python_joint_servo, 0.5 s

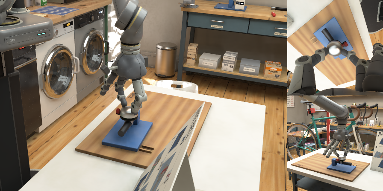R joints -50 61 -61 100 43 70 142, 620 70 988, 1 0 -100, -96 29 -1, 37, tips 0 -32 176, 30 117 164, 0 28 177, -30 117 164. Torso joints 889. Camera 1243 -713 1478, -53 74 -42, 80 60 4
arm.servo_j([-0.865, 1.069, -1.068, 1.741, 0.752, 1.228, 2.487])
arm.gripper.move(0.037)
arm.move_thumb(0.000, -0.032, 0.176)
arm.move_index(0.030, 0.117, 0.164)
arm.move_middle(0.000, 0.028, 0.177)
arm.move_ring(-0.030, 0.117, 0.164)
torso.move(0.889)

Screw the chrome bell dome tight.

arm.servo_j([-0.795, 0.980, -0.949, 1.740, 0.660, 1.133, 2.047])
arm.gripper.move(0.047)
arm.move_thumb(0.000, -0.038, 0.176)
arm.move_index(0.030, 0.118, 0.163)
arm.move_middle(0.000, 0.033, 0.177)
arm.move_ring(-0.030, 0.117, 0.163)
